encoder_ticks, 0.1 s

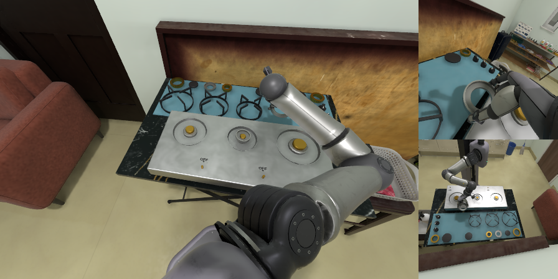R joints 124 116 67 120 -143 -115 133, 275 -549 851, 31 -28 -91, -70 -72 -1, 50, tips 12 -3 105, 13 81 106, 5 38 53, -8 36 47. Torso joints 632. Base. Head -40 55. Camera 105 -49 1294, 44 -37 -82, -64 -77 0
3463,3366,2809,3414,424,742,3565,50,12,-3,105,13,81,106,5,38,53,-8,36,47,632,0,0,2048,1593,2674

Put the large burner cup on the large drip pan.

3279,3460,2947,3535,489,721,3661,35,14,16,106,13,63,108,5,38,53,-8,36,47,632,0,0,2048,1594,2674
